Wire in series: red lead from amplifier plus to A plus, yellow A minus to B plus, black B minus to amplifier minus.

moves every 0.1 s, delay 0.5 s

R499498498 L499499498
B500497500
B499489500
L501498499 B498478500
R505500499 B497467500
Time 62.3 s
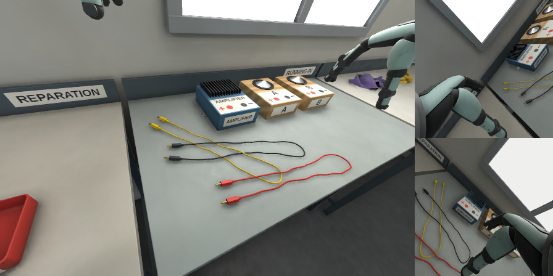C544 R569523309500600500473500596080t513490603i518589604m503590605e625524256 L477502293500600500528500404081t513510603i518411604m503410605e422482234 E483525

B496458500
B496450500
B495443500
B494438501
B494436501
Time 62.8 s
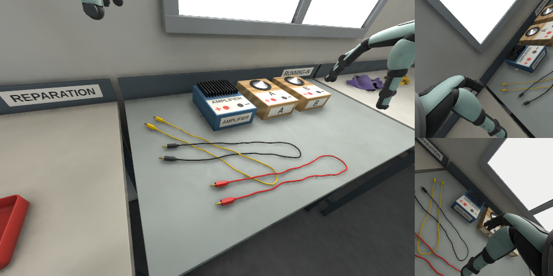C544 R569523309501600500473500596080t513490603i518589604m503590605e627524256 L478502293501600500528500404081t513510603i518411604m503410605e424482235 E483525

B495434500
B495434500
B494438500
B495442500
B496449500
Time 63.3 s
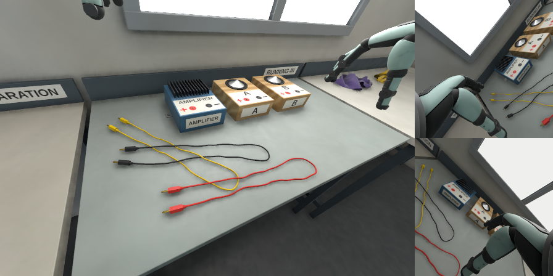C544 R569523309500600500473500596080t513490603i518589604m503590605e626524256 L477502293500600500528500404081t513510603i518411604m503410605e422482234 E483525

B496457500
B496466500
B498475500
B499486500
hold
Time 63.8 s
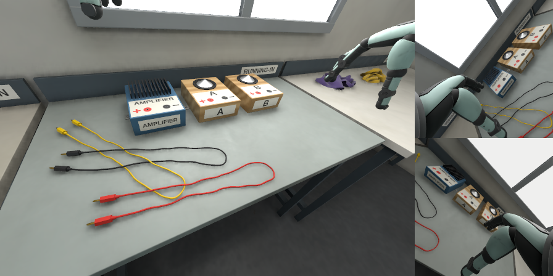C544 R568524309500600500473500596080t513490603i518589604m503590605e624524256 L477502293500600500528500404081t513510603i518411604m503410605e421482234 E483525

hold
hold
hold
hold
hold
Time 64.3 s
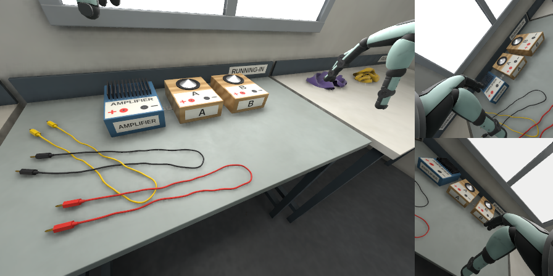C544 R568524309500600499473500596080t513490603i518589604m503590605e624523255 L477502293500600500528500404081t513510603i518411604m503410605e420482234 E483525

hold
hold
hold
hold
hold
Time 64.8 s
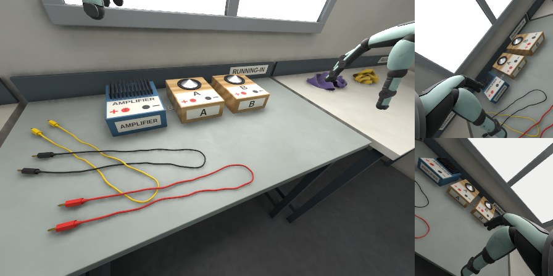C544 R569524309500600500473500596080t513490603i518589604m503590605e625524256 L477502293500600500528500404081t513510603i518411604m503410605e422482234 E483525

Li499500500m500510501
Li497500500m500537490
Li496500500m501550470
Li496500500m502540461
Lm502519469
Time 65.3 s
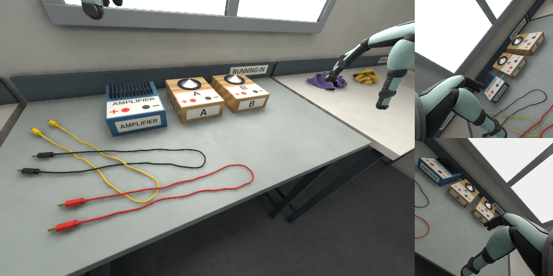C544 R569523309500600500473500596080t513490603i518589604m503590605e625524256 L477502293500600500528500404081t513510603i518411604m503410605e422482234 E483525

Lm501505485
Lm500502494
Lm500501495
L496505497500500502500t500495501i500505501
L491518493498500506500t500490501i500511501m500500498e491509507
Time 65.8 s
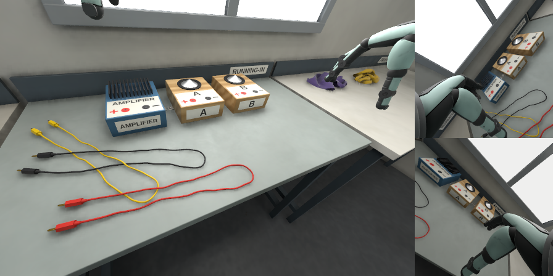C544 R569523309500600500473500596080t513490603i518589604m503590605e625524256 L477502293500600500528500404061t513510603i513412604m505462570e422482234 E483525

L485531489497500510500t500488501i500512501e487512508
L481539488496500513500t500487500i500509499
L480543486496500514500t500488500i500508499
L480544485496500515500t500488500i500510500
L480544485495500515500i500509500
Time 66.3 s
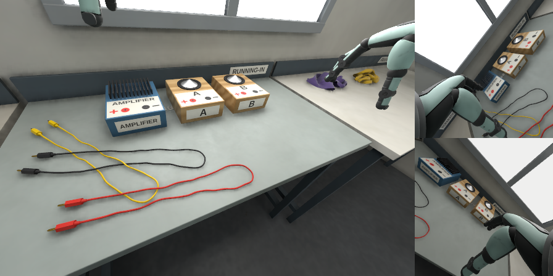C544 R569523309500600500473500596080t513490603i518589604m503590605e625524256 L475506292496600499528500404053t513506604i513418606m505464562e420483235 E483525

L480545486495500515500t500489499i500510499m500500499
L480546486495500515500t500501500i500501500m500499500e499509511
L480545486495500516500t500498500i500503500m500499500e502510514
L480545486495500516500t500497500i500504500m500500501
L480546487495500515500t501477495i502523494m500500498
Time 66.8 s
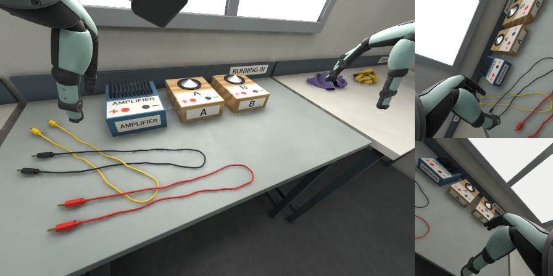C544 R569523309500600500473500596080t513490603i518589604m503590605e625524256 L464529285470595492527501404027t513489605i513433606m505464562e415487236 E483525

L481544487496500514500t500497500i500501500m500501500
L483542488497500513500
L486537490497500510500m500500501
L490529492
L493520494
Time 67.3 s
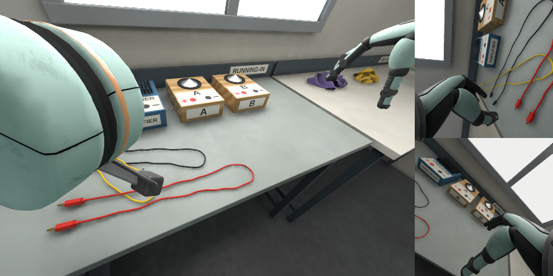C544 R569523309500600500473500596080t513490603i518589604m503590605e625524255 L452555277443581484527500404015t513480604i513443605m505463562e417490242 E483525

L496509497500500500500
hold
L500499499
hold
hold
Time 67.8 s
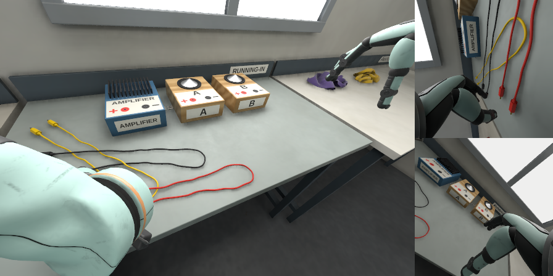C544 R569523309500600500473500596080t513490603i518589604m503590605e625524255 L445573273432571481527500404018t513482604i513439605m505463562e423495250 E483525

hold
hold
hold
L499497498
hold
hold
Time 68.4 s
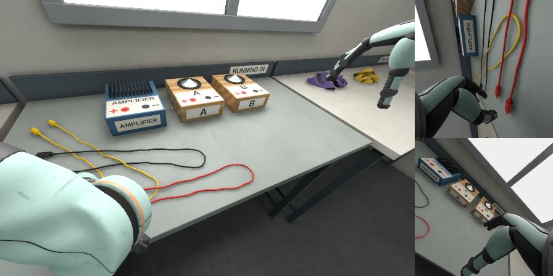C544 R569523309500600500473500596080t513490603i518589604m503590605e625524255 L445574273432571481527500404018t513482604i513439605m505463562e423496251 E483525

hold
L496511496
L494522494500499500500
L494522495e500518514
L496518496
L498513497
L499508498
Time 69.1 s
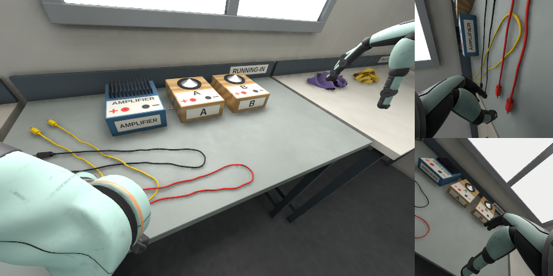C544 R569523309500600500473500596080t513490603i518589604m503590605e625524256 L445574273432571481527500404018t513482604i513439605m505463562e423497251 E483525

L500505499
L500504499
hold
Lt502495500i501505500
hold
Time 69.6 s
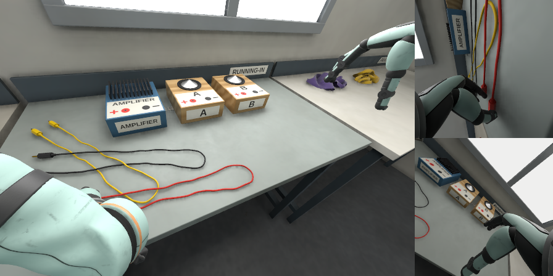C544 R569524309500600500473500596080t513490603i518589604m503590605e625524256 L443585271432571480528500404018t513482604i513439605m505463562e424503257 E483525

L498503499
Lt502495500i501506500
hold
Lt502496500i501506500
Lt502496500i501508500
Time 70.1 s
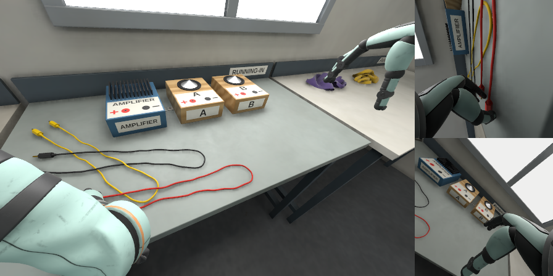C544 R569524310500600500473500596080t513490603i518589604m503590605e625524256 L443586272432570481528501404017t511481604i512439605m505463562e425504258 E483525

Lt502496500
Lt502495500i501509499
Li502511499
Lt502495500
Lt502495500i502512499
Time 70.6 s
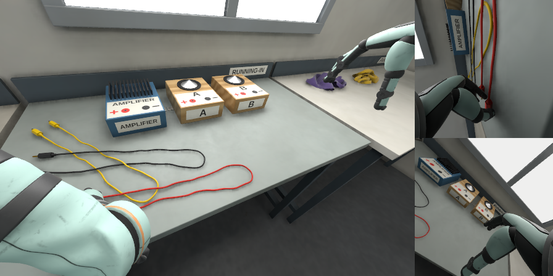C544 R569524310500600500473500596080t513490603i518589604m503590605e625524256 L443586272431570481528501404012t511477604i512440606m505463562e425504258 E483525

Lt501495500i502513499
Lt501495500i502514498
L498504497t501495500i502515498
Lt501497499i502515497
Lt502493497i503519495m500500498
